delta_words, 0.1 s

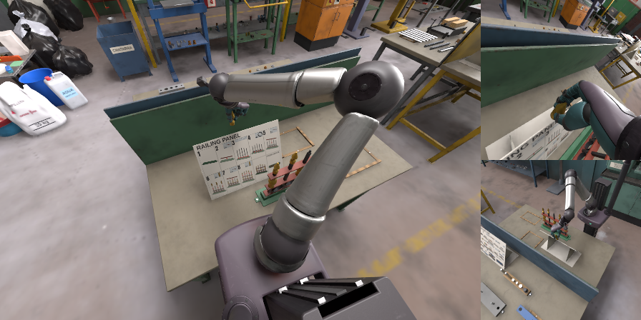R -34 504 569, -14 99 2, 53 6 84, 7, tips 14 35 124, 24 57 126, 6 58 125, -10 43 56, -22 42 51. Base. Head -18 55. Camera 842, 0 82 57, 100 0 0

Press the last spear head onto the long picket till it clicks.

R right 68 up 22 near 6 tipright 5 close 7t503518494i498491496m500492496r500500500l501499501 B500500500
